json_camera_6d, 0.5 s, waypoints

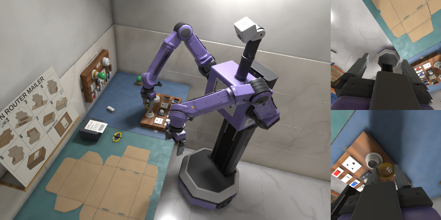R -114 -37 1558, -7 72 69, -73 -51 45, 46. L 40 165 1117, -7 72 69, -50 -63 60, 94. Base. Camera 1162, 7 -72 -69
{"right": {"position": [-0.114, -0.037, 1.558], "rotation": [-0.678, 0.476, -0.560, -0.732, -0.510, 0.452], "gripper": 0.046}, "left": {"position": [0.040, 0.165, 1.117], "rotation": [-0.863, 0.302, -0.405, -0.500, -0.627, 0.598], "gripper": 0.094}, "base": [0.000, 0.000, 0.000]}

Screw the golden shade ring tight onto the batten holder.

{"right": {"position": [-0.099, -0.006, 1.534], "rotation": [-0.578, 0.536, -0.616, -0.813, -0.442, 0.378], "gripper": 0.040}, "left": {"position": [0.040, 0.165, 1.116], "rotation": [-0.863, 0.301, -0.406, -0.500, -0.627, 0.597], "gripper": 0.094}, "base": [0.000, 0.000, 0.000]}
